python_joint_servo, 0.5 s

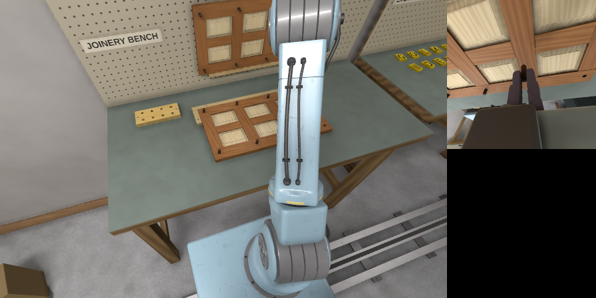R joints 13 36 -21 101 3 54 -56, 516 -236 82, -1 0 -100, 0 -100 0, 8. Torso joints 506. Base. Camera 10 162 634, 56 -19 -80, -31 -95 0
arm.servo_j([0.222, 0.629, -0.365, 1.768, 0.044, 0.940, -0.981])
arm.gripper.move(0.008)
torso.move(0.506)
base.move(0.000, 0.000, 0.000)

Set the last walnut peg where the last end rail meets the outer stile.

arm.servo_j([0.491, 0.652, -0.364, 1.738, 0.043, 0.947, -1.245])
arm.gripper.move(0.000)
